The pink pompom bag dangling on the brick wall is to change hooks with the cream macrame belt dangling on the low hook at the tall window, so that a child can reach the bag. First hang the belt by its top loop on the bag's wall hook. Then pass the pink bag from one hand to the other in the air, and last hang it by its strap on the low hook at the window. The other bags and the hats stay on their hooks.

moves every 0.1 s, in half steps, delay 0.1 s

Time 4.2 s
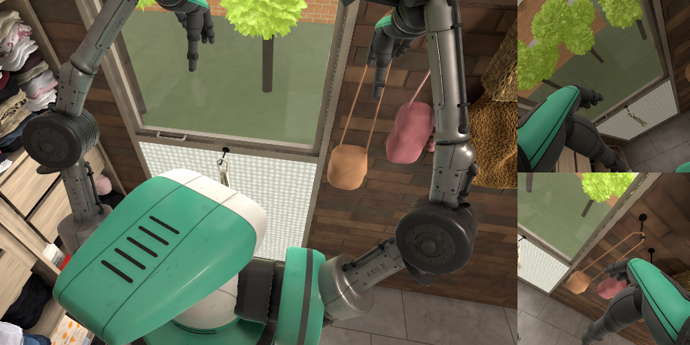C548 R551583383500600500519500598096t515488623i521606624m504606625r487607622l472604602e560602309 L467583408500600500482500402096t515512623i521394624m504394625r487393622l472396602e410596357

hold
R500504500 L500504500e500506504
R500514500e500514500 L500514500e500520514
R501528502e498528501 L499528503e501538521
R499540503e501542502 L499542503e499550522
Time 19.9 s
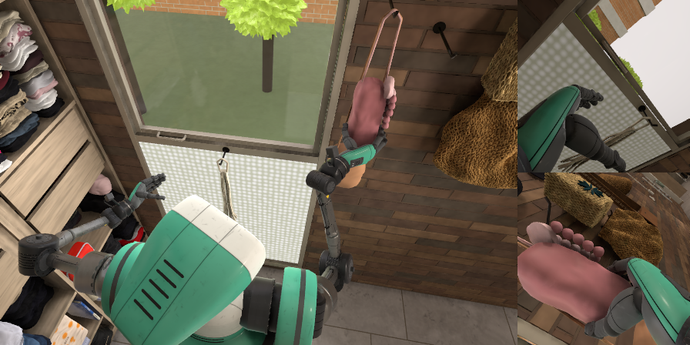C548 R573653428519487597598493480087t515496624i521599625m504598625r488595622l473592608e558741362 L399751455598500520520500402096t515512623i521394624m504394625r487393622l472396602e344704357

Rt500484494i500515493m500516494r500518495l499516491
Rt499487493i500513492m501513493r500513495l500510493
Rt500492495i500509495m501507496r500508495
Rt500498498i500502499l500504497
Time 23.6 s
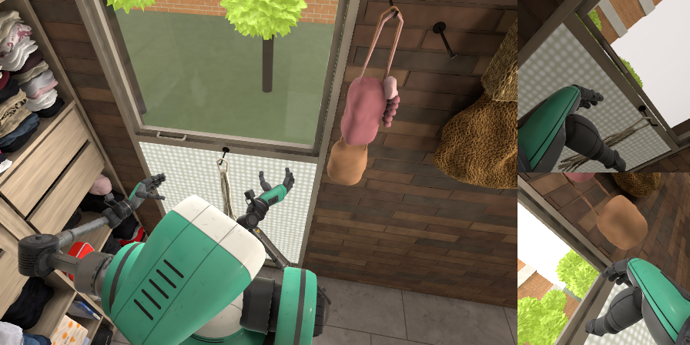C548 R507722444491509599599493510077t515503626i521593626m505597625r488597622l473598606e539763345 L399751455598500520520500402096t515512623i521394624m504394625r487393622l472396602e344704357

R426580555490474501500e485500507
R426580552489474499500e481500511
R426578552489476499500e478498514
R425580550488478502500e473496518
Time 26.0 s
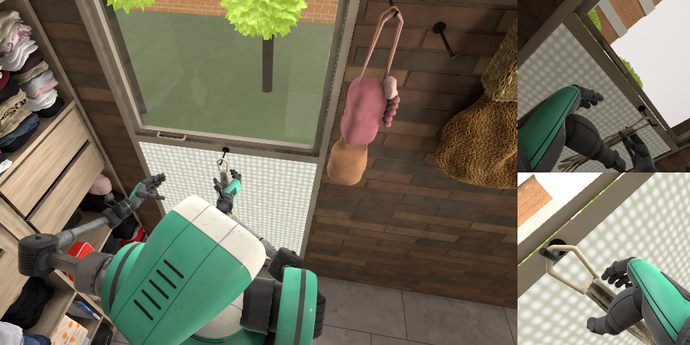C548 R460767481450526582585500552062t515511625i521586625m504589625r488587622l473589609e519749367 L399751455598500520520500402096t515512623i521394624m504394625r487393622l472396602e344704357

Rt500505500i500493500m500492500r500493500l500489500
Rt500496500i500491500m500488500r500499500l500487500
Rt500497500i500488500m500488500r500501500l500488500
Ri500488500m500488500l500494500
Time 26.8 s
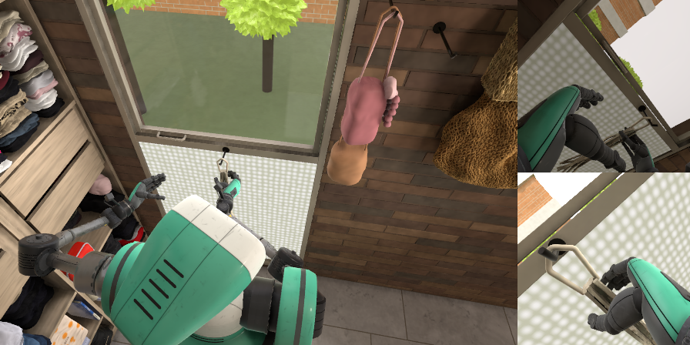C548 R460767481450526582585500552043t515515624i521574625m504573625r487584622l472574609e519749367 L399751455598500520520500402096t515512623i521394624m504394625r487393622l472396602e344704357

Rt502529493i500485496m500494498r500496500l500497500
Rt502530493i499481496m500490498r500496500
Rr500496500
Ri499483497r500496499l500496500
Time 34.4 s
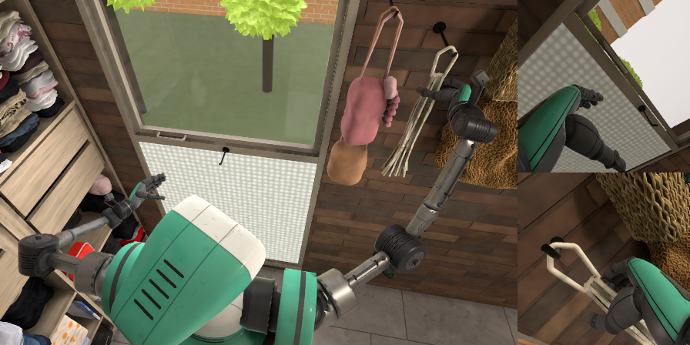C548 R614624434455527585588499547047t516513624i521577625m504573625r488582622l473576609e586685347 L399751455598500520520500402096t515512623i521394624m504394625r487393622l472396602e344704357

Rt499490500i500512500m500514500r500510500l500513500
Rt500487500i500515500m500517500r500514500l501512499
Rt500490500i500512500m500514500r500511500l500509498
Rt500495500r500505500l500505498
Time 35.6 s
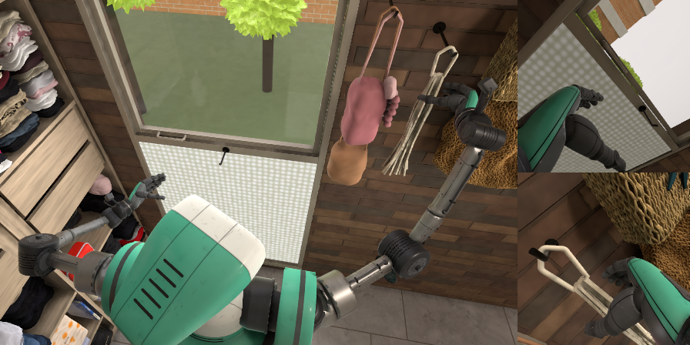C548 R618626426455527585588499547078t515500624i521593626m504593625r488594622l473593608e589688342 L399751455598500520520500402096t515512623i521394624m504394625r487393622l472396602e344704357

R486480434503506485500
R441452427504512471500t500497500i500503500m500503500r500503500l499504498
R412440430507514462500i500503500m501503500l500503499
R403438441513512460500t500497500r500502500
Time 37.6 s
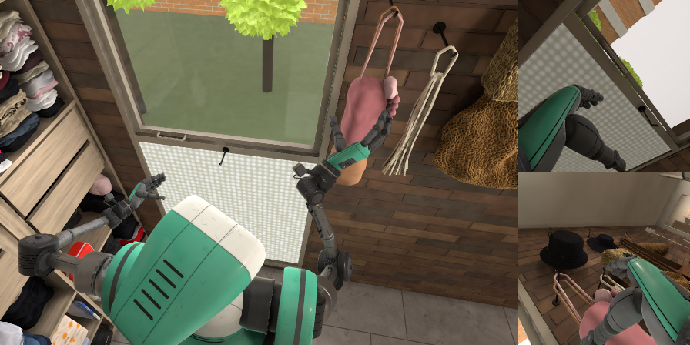C548 R560633407529459587582464456096t515479619i521614619m504615620r487616617l472612596e553742365 L399751455598500520520500402096t515512623i521394624m504394625r487393622l472396602e344704357

R519614513463498571500t500497498i500503498r500502498l500503498e452496527
R521612519462492569500t500492496i500507495m500507495r500507494l500506495e483484520
R520594517467492557500t499494496r500505496e487486516
R511550509480496530500t498496497
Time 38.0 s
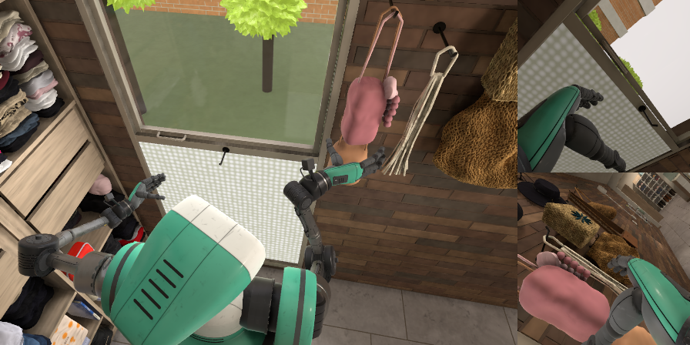C548 R564658410536498593593498464096t515473615i521620615m504621616r487621612l472617593e546742369 L399751455598500520520500402096t515512623i521394624m504394625r487393622l472396602e344704357

R501514504492498509500t500499498m500501499
hold
R500498500
R505496509503496500500t501501500i500499500m500499500r500498502l500499501
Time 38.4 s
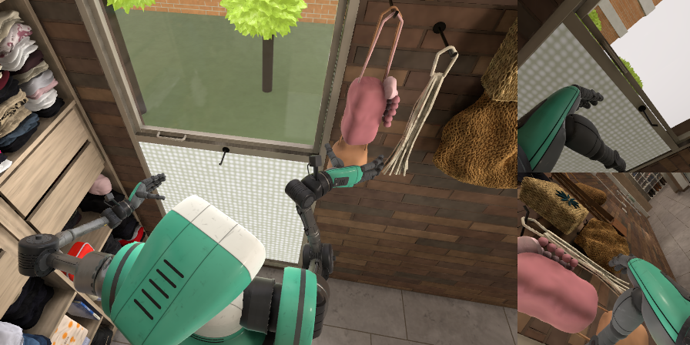C548 R564660411535503594594500465096t514473614i521621614m504622615r487622612l472617592e545741370 L399751455598500520520500402096t515512623i521394624m504394625r487393622l472396602e344704357

R516492534512484498500t501506503i500496502m500498501
R522488554519474497500t501503502i500496503m500496503r500497502l500497503e515520477
R526488562521472498500t501502503m500496504r500496502e531518471
R526488562523470499500t501501502i500497503m500496504r500495504l500496503e524518472
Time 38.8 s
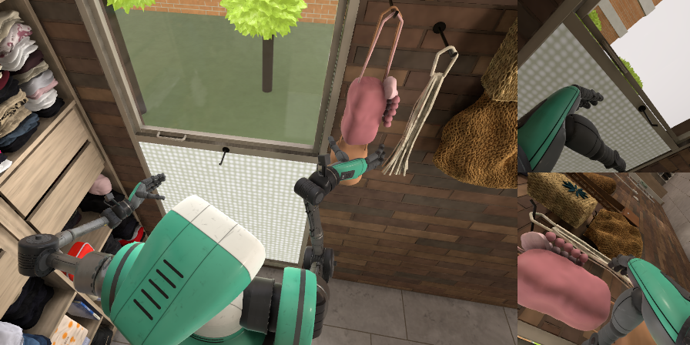C548 R568657421520491598598502480096t515477617i521618617m504619618r487619614l472615595e548744366 L399751455598500520520500402096t515512623i521394624m504394625r487393622l472396602e344704357

R525488563524470498500i500496503m500496503r500496503e512518477
R520488551521474498500t500502500
R510494528512486498500t500503501i500497501m500497501
Rt500508503i500494502m500496501
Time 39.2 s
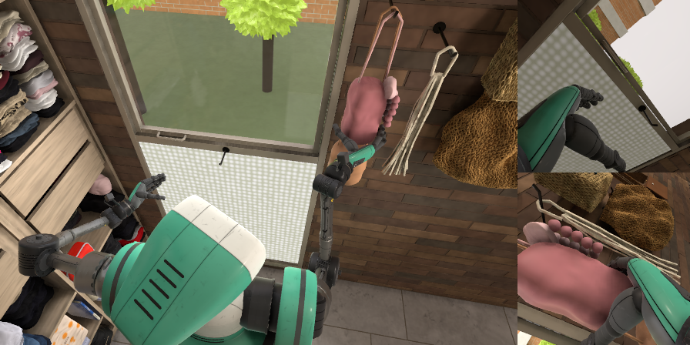C548 R571655431502478598600503498096t515479618i521614620m504615621r488615617l472612597e549747363 L399751455598500520520500402096t515512623i521394624m504394625r487393622l472396602e344704357

Rt500501500i500501500m500500499
Rt500505501i500497501m500498500r500494503l500495504
Rt500495498i500502500m500500501r500498501l500498502
Rt500502502i500495503m500494504r500494503l500493505
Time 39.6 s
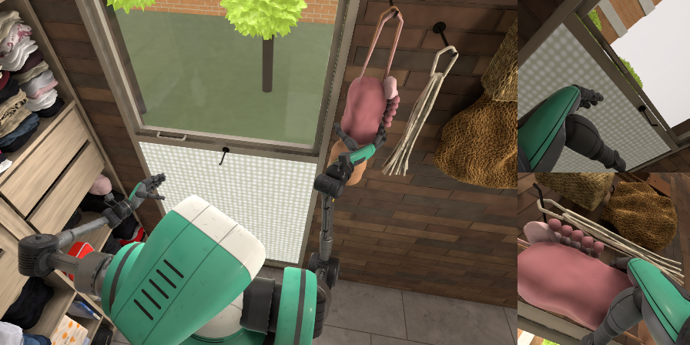C548 R571655431502478598600502498096t515484619i521611621m504612621r488612619l472609599e549747363 L399751455598500520520500402096t515512623i521394624m504394625r487393622l472396602e344704357

Rt500507504i500491504m500490504r500491503l500492505
Rt500510505i500487504m500488503r500489503l500489507
Rt500510503i500501499m500489501r500490501
Rt500504501i500506498m500489500r500489500l501495503
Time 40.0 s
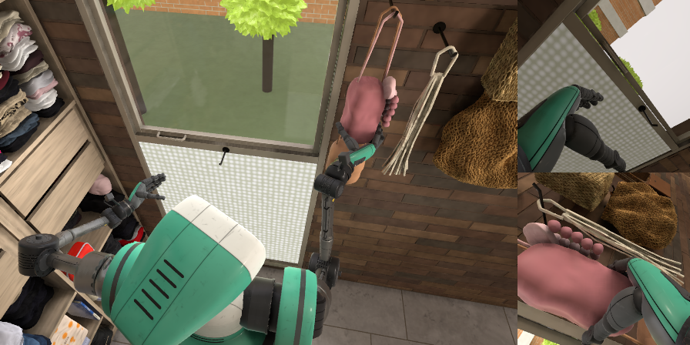C548 R571655431502478598600502498096t515489623i521603624m504602625r488601622l472599605e549747363 L399751455598500520520500402096t515512623i521394624m504394625r487393622l472396602e344704357

Rt500506501i500490502m500497500r500494500l500497501
Rt500523504i500478505m500494501
Rt501541502i499470504m500490501r500494501
Rt501543501i499476502m500488501r500493501
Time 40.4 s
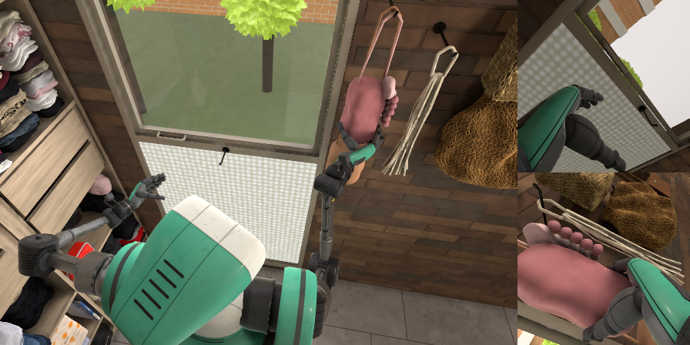C548 R571655431502478598600502498090t515494625i521599625m504599625r488596621l472595607e549747363 L399751455598500520520500402096t515512623i521394624m504394625r487393622l472396602e344704357

Rt501544500i499471500m500483499l500499501
Rr500493500l501496502
Ri500473499m500485499r500493500
Rr500493500
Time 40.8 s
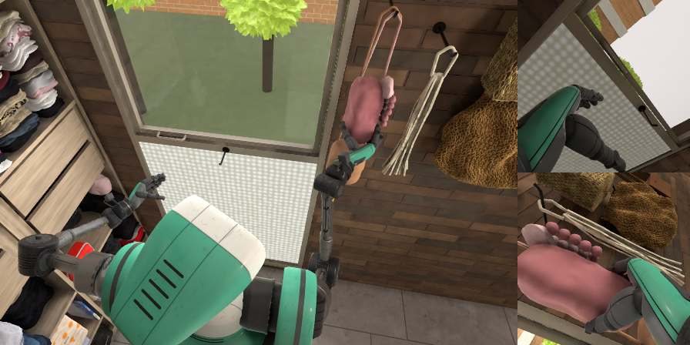C548 R571654431502478598600502498075t515503626i521593626m504593625r488591622l472593608e549747363 L399751455598500520520500402096t515512623i521394624m504394625r487393622l472396602e344704357

Rr500492500
Rt502536496i499475498m500487498r500492500l500498501 Lt500503499i500496498m500499499
Lt499510495i500489494m500492496r500496498l500498499
Rt501535495i499477498m500488499r500493499l500497501 Lt499517491i500483490m500488493r500492495l499493495
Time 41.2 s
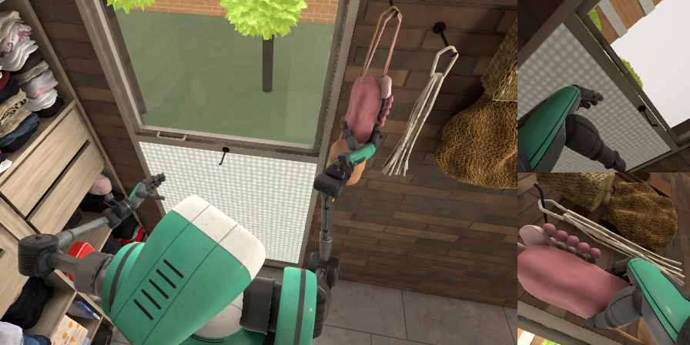C548 R571654431502478598600502498065t515508627i521588626m504588625r488586622l473590609e549747363 L399751455598500520520500402096t515515622i521393624m504392624r487392621l472395602e344704357

Rt501534494i499477498m500489499r500492499l500497500 Lt502520486i500478485m500481487r500483489l499487490
Lt500515488i500483486m500486489r500481486l499485487
Rt501534493i499477497m500490499r500492499l500497500 Lt501509492i500491491l498485486
Rt501534492m500489498 Lt497503496i500496495m500494495r500492493
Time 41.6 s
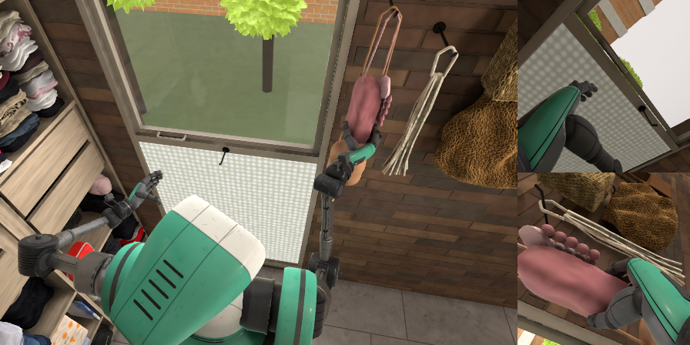C548 R571654431502478597600502498059t516511626i521584626m504585625r488582621l473587609e549747363 L399751455598500520520500402096t515535608i521372609m504374611r487373608l471380589e344704357

Rt501535492i499477496r500493499l500497500
R503500500t501536491i499476496m500489498r500493500l500496500 Lt499500499l499497496
R501478502 Lt501500499
R502454499 Lt502500500
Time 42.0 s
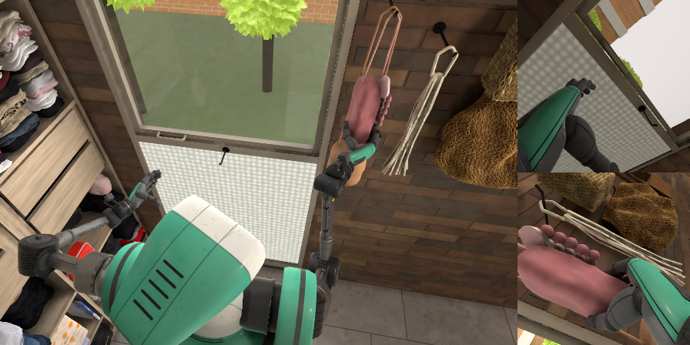C548 R571653432502478598600502498057t515511625i520582625m504583625r488580622l473582609e549745364 L399751455598500520520500402096t514536606i521370607m504370608r487370605l470376585e344704357

R496448480500506500500
R489458457499514498500r500493499
R486470434496520498500e513472512
R485482421495524497500e516478507
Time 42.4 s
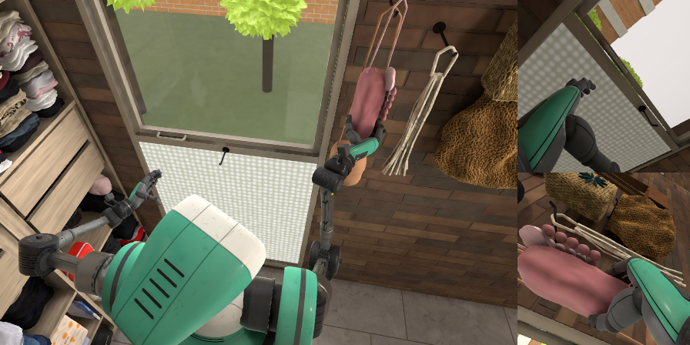C548 R570644423511480597599502489056t515511625i520582625m504583625r488580622l473582609e551738369 L399751455598500520520500402096t515536606i521370607m504370608r487370605l470376585e344704357

R492492444497518497500e510488502 Ll500499498
R497498481
R500498500
hold
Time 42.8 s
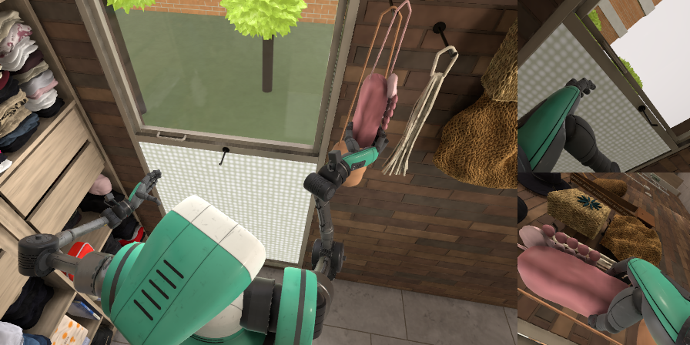C548 R569643416518481596598500481056t515511625i520582625m504583625r488580622l473582609e552736370 L399751455598500520520500402096t515536606i521370607m504370608r487370605l470377586e344704357

E501501
E516515
E544541
E578574
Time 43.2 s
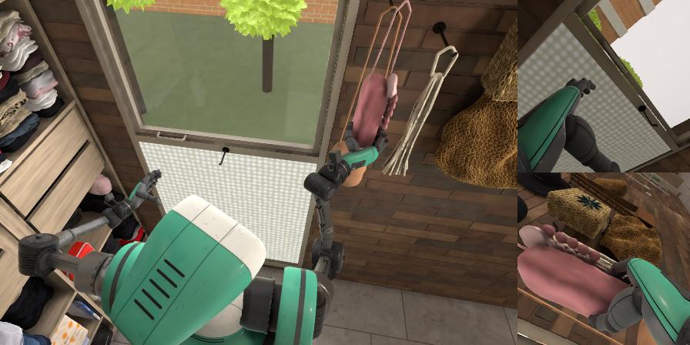C548 R569643416518481596598500481056t515511625i520582625m504582625r488580622l473582609e552736370 L399751455598500520520500402096t515536606i521370607m504370608r487370605l470377586e344704357

E607600
E621614
E617610
E595590
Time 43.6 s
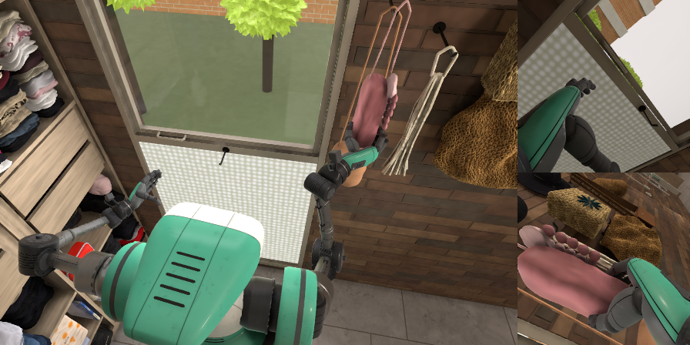C548 R569643416518481596598500481056t515511625i520582625m504582625r488580622l473582609e552736370 L399751455598500520520500402096t515536606i521370607m504370608r487370605l470377586e344704357

E560557
hold
hold
hold
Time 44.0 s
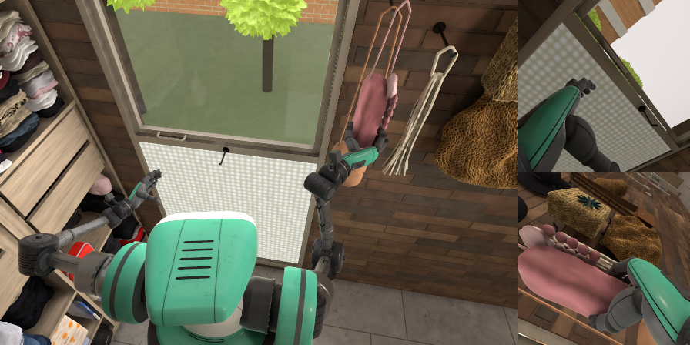C548 R569643416518481596598500481056t515511625i520582625m504582625r488580622l473582609e552736370 L399751455598500520520500402096t515536606i521370607m504370608r487370605l470377586e344704357

hold
hold
hold
R458516500500494500500t501536491m501491499 Lt500498502i500503503m500502502r500502502l501503504
R416534502500488500500 Lt500493507i500509507m500508507r500508507l502508508
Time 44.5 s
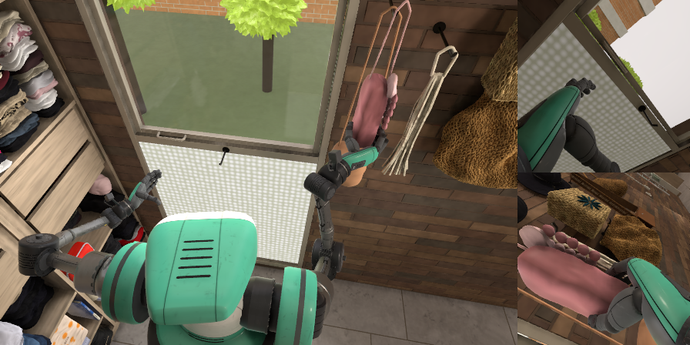C548 R566645416517481597599500483056t515511625i520582625m504582625r488580622l473582609e551737370 L400751455598500520520500402096t515536607i521371608m504370609r487370605l470378587e344704357

R403546509500486498500e469538488 Lt500488510i500513510m500512510r500512510l502512511
R409550518500484498500e489536477 Lt500489508i500513509m500513509r500512509l501511509
R421558528500480500500e496540468 Lt500491505i500512508m500513508r500513508l500510508
R430564537498476500500e490548461 Lt500495503i500511507m500512507r500512507l500505504
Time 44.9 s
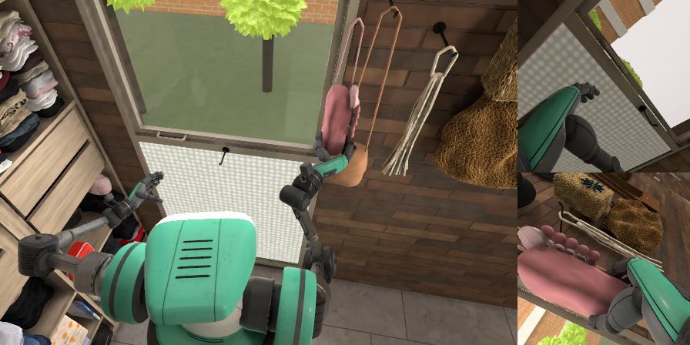C548 R546656420505481598600499495056t514511625i520582625m504582625r488580622l473582609e546745365 L399751455598500520520500402096t515523617i521386619m504385620r487384616l472391599e344704357

R436572543498472500500e488554451 Lt500496502i500505503m500504503r500505503l500504503
R438576541500470500500e495554442 Lt500497502i500505503m500504503r500504502
R440580537500470500500e501552432 Lt500495503r500502501
R444584533498468500500e508546424 Li500502501m500501500
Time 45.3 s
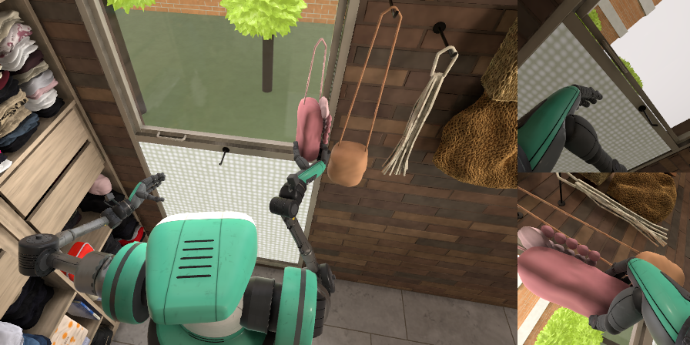C548 R531673429484481597599500517056t514511625i520582625m504582625r488580622l473582609e545757353 L399751455598500520520500402096t515518620i521392623m504391625r487391620l472395602e344704357

R449586527498466500500e516538417 Lt500486503i500510503m500507501r500501501
R451590522500464500500e524532413 Lt500496502i500501500m500501500
R453592518500462500500e528524411 Lt500492502i500502501m500503501
R453592516500462500500e530514417 Lt500504500i500492498m500498500
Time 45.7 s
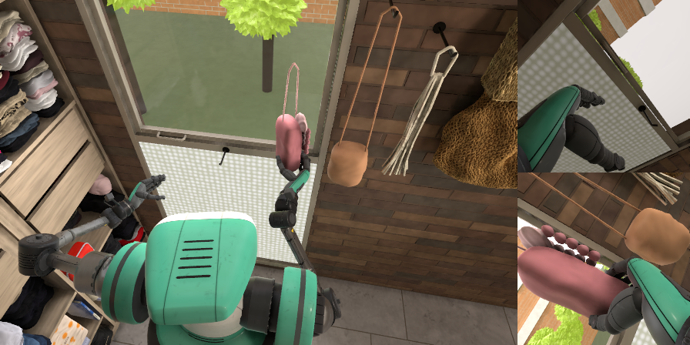C548 R519693434458482589591500542056t514512625i520582625m504582625r488580622l473582609e549764334 L399751455598500520520500402096t515510623i521400626m504395625r488392621l472395602e344704357

R455590514500462500500e530504425
R455594512500462500500t503536491m500492499r500494500e529498437
R455594510500462502500e527494449 Lm500499500
R455594512500462502500e522492463 L506500498
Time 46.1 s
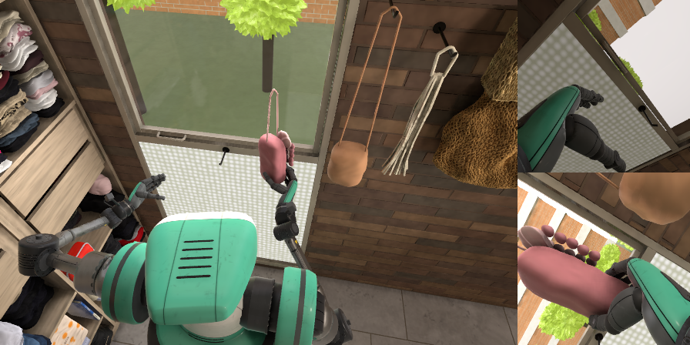C548 R508713436435481574575501566056t514512625i520582625m504583625r487580622l473582609e554765320 L399751455598500520520500402096t515513623i521396625m504394625r488392621l472395602e344704357

R455594512500462500500e519492477 L532498492500506500500
R455594510500464498500e516492491 L561498483500510500500
R455596510500464500500e514494503 L573496480500510500500
R453596510502462500500 L575496480500512500500
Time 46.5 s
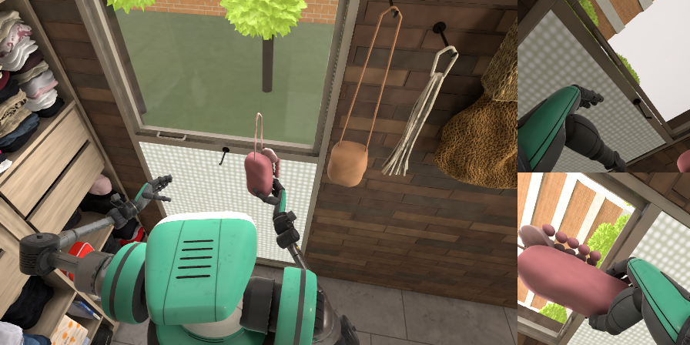C548 R497734437417480553554502584056t514512625i520582625m503583625r487580622l473582609e557764318 L410751452599500514514500401096t515513623i521396625m504393625r488392621l472395602e344704358

R451596510502462498500 L575498480500512500500
R451596510500464498500 L575498480500512500500
R451596510500464498500t504535491i501478496r500493499 L575498480500512500500
R451594510502464498500 L575496480500512500500
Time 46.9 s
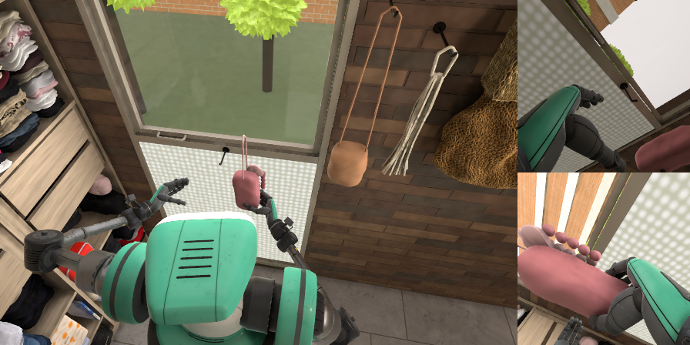C548 R485756438406480527528501596056t514512624i520582625m503583625r487580622l473582609e557763325 L427750448600500505505500400096t515513623i521396625m504393625r488392621l472395602e346706362

R449594510502466496500e473500561 L575496480500512500500
R451588510502468496500 L575496480500512500500
R470554505500480498500 L575496480500510500500
L571498479500510500500
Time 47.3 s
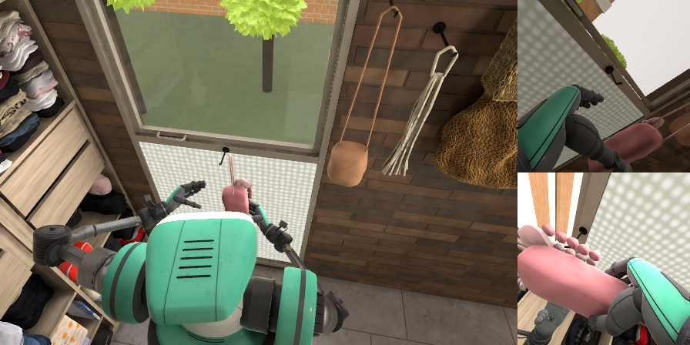C548 R476774438402480506506500600056t514511624i521582625m504582625r487580622l473582609e551763337 L444750443600500497497500400096t515513623i521396625m504393625r488392621l472395602e349708367

R500498500 L545498486
hold
R500498500500500498500
hold
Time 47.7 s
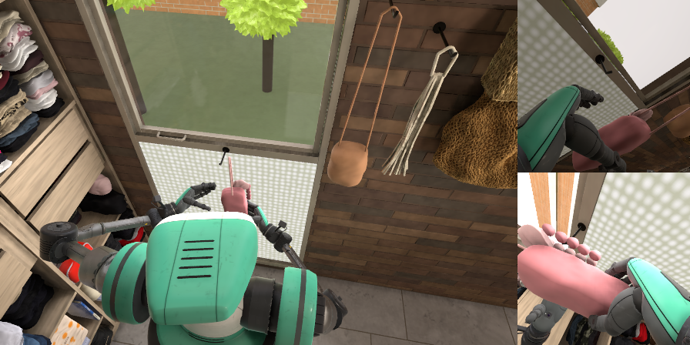C548 R476774438402481506506500600056t515511624i521582625m504582625r487580622l473582609e551763337 L449750441600500494494500400096t515513623i521396625m504393625r488392621l472395602e350709370

hold
hold
R502500500502500502500t503531494i500481497m501494500r500495499 L520500497t500497501i500501500m500501500r500502500l500502501
R504500500502498504500t503528495i500483497m501495500 L540502496t500492502i500504501m500502500r500505500l500503502
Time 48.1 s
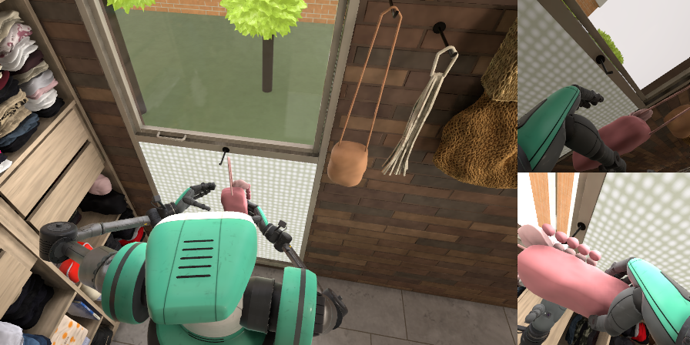C548 R476774439402481506506500600056t515511624i521582625m504582625r487580622l473582609e551763337 L451750441600500494494500400096t515513623i521397625m504393625r488393621l472395602e350709370

R506500500502496504500t502525496i500484498r500496500 L550504494t500499500i500499500m500501500
R506500502502496502500t502524497i500485498m500496500 L550504494t500491502i500502500m500505500r500504500l500503502e519510527
R502500500502498502500t501523497i500486498 L550504494t500499500i501496499m500503500l500499500
Rt501522498 L548502494t500495501m500501500r500504500l500503501
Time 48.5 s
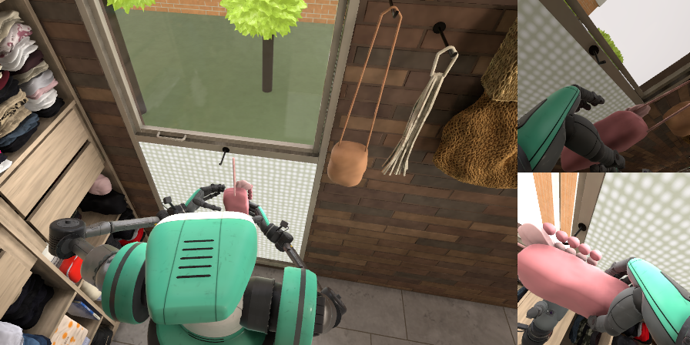C548 R477774439402478503504499600058t515509624i521582625m504583626r487580622l473582609e550762338 L462751440600500494494500400090t515505625i520403627m504398625r488398621l472399604e355712376

Ri500487499m500496500r500496499 L548504494t500489502i501500500m500502501
Rt502522498m500497500 L544504494t500500499i500501499m500504500
Ri500488499r500498500 L528502497t500502499
Rt502522498r500496500 Lt500499500i500499500m500501500
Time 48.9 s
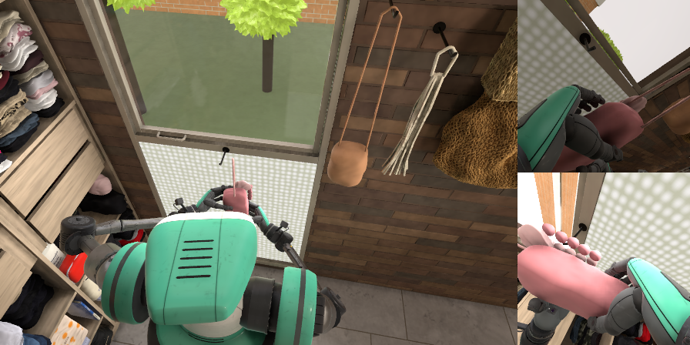C548 R477774439402478503504498600060t515508625i521582625m504583626r487580622l473582609e550763338 L471752439600500494494500400086t515502625i521402626m504401625r488401621l473404607e358716380

Lt500503500i500499500m500501500
Lt500498500i500503500m500503500r500504500l500503502
Lt500494499i500509499m500509500r500510500l500509503
Lt500491499i500509499m500512500r500513500l500512502
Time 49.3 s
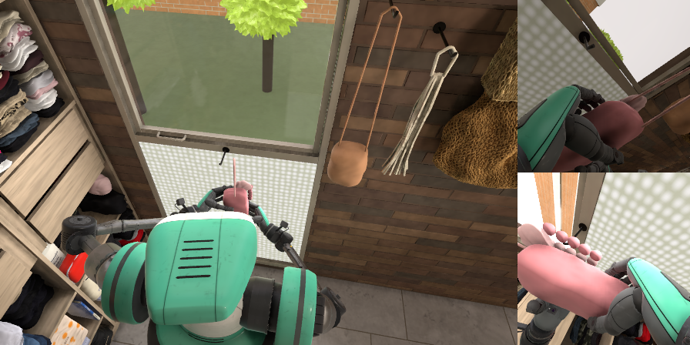C548 R477774439402478503504498600060t515508625i521582625m504583626r487580622l473582609e550763338 L471752439600500494494500400081t515500625i521405626m504404625r488405621l473408608e358716380

Lt500490500i500510500m500512500r500513500l500510501
Lt500489500i500512500m500512500r500513500l500511500
Lt500488500i500512500m500512500r500512500l500505500
Lt500501500i500511500m500505500r500499500l499500500
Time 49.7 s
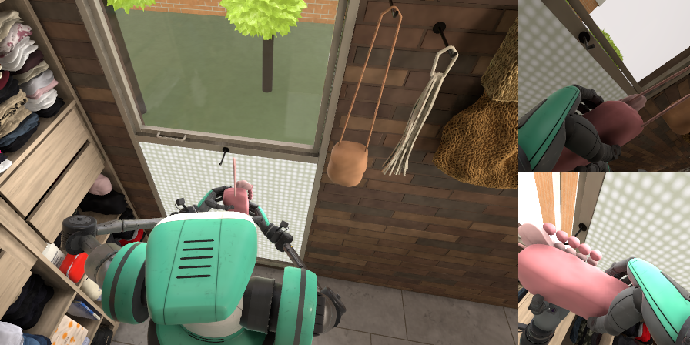C548 R477774438402478503504498600060t515508625i521582625m504583626r487580622l473582609e550763338 L471752439600500494494501400060t515493625i521419625m504418626r488418621l473420609e358716380

Rt501522498m501497500r500498499 Lt500497500i500501500m500501500r500501500l500501500
Lt501485499i500503499m500502499r500501500
Lt502473498i500508499m500504499r500503500
R500498500t502521498r500496500 Lt502472496i499511498m500507498l500502500
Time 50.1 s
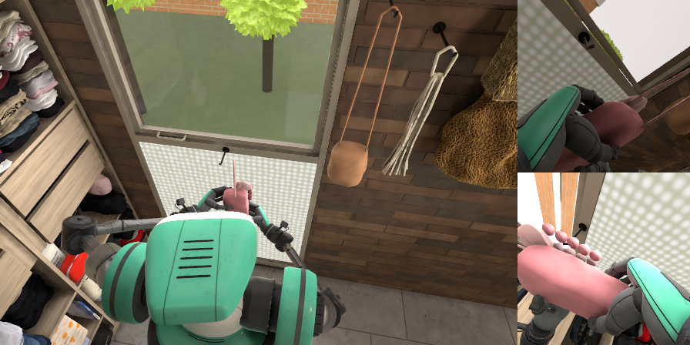C548 R477774439402478503504498600059t514509625i521582625m504583626r487580622l473582609e550763338 L471752439600500494494501400058t515491624i521420625m504418626r487418622l472420609e358716380

Rt503526496i499482498m500491499l500495500 Lt502472496i499514498m500510498r500504500
Rl500493500 Li499515498m500511498l500503500
Rt502526495r500496499 Lt501475496r500505500l500503500
Ll500503500
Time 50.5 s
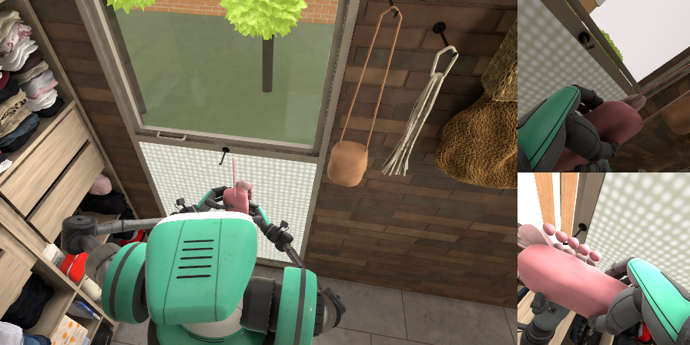C548 R477774439402478503504499600055t515510625i520580625m504580626r487578622l473576609e550762338 L471752439600500494494501400053t516489625i521421625m504419625r487419622l472421609e358716380

Lt501475496r500505499l500503500
hold
L500498498
L500498496
Lm500508498r501504500l501503500
hold
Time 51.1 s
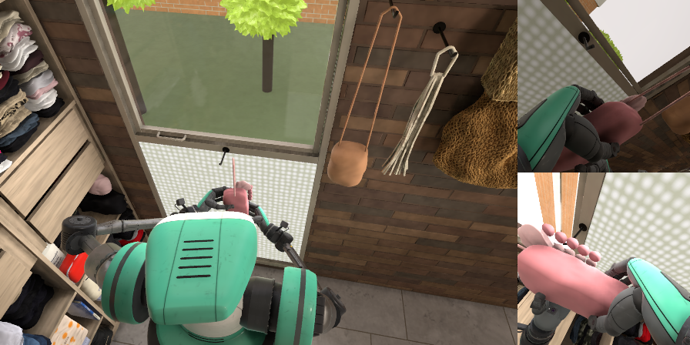C548 R477774438402478503504498600054t514510624i520579625m504580626r487577622l473575609e550763338 L471752439600500494494501400053t515489624i521422625m504420625r488420622l472422609e358716380

hold
Rt501513499i500492499m500497500r500499500
Rt500499500i500500501m500499500r500500501
Ri500501500m500501500r500501500l500501500
Rt500499500i500502500m500502500r500502500l500502500
Rt501500500i500503500m500503500r500503499l500503500
Rt500499500i500503500m500504500r500504500l500504500
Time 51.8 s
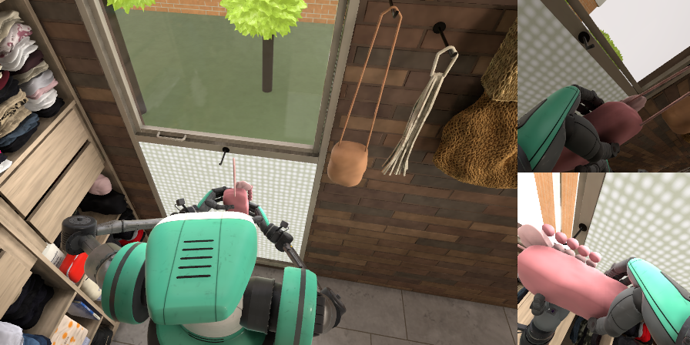C548 R477774439402478503504498600060t514506624i520581626m504581626r487579622l473576609e550763338 L471752439600500494494501400053t515489625i521422625m504420625r488420622l472423609e358716380

Rt501495500i500508500m500509499r500511500l500513500
Rt501489500i500512500m500513499r500515500l500515498
Rt502485499i501515499m500515499r500516500l500515496
Rt501491500r500511500l500510496
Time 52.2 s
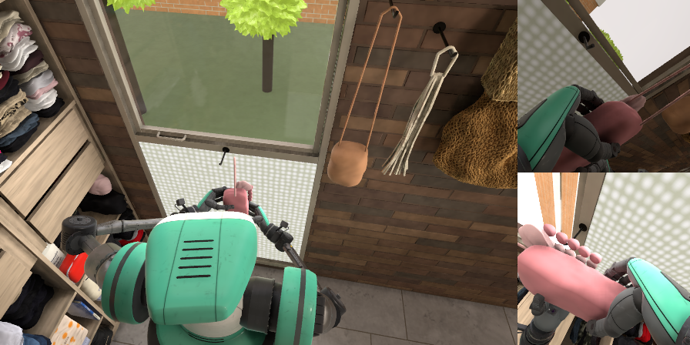C548 R477774439402478503504498600079t515498624i520591626m504592626r487592622l473590609e550762338 L471752439600500494494500400054t516490625i520422625m503420625r488420622l472423609e358716380

Rt500498501l500507497
Ri500502500m500501500l499506497
Rt500503500 Lt499473496m501508499
Rt500502500
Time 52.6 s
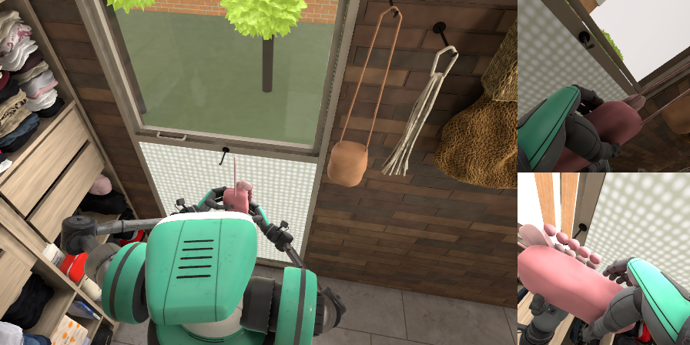C548 R477774439402478503504498600092t515493625i521599625m504599625r487600622l472598605e550762338 L471752439600500494494500400054t516490625i520422625m503420625r488420622l472423609e358716380

Rl500499501
hold
Rl500499500
R518504499l500501499 L494500502
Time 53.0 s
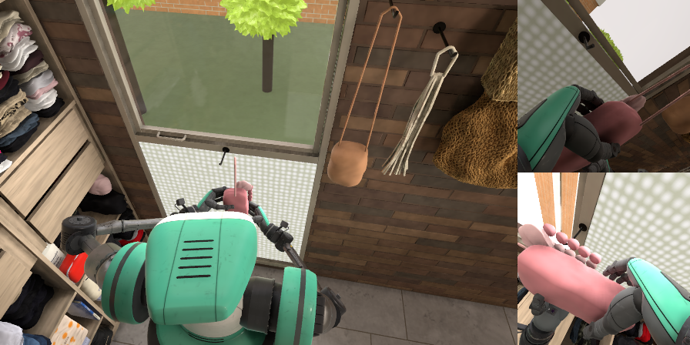C548 R477774439402478503504498600090t515494624i521600625m504599625r487600622l472598606e550762338 L471752439600500494494500400054t516490625i520422625m504420625r488420622l472423609e358716380

R550510498 L486500503
R572514496 L480506505500496500500
R578514492 L480516509500490500500
R581514488 L481524511500480500500
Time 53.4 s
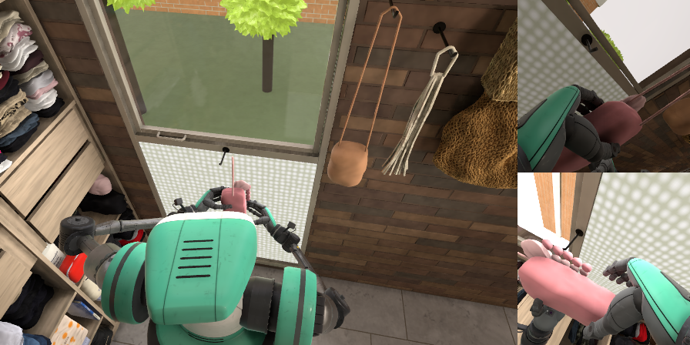C548 R489776438402478503504498600090t515494624i521600625m504599625r487600622l473596606e555760336 L467753440600500496496500400054t516490625i520422625m504420625r488420622l472423609e357716378

R583510482 L484526509500470500500
R585506474 L486530509500464500500
R588504466 L487534511500462500500
R588502464 L487536513500462500500
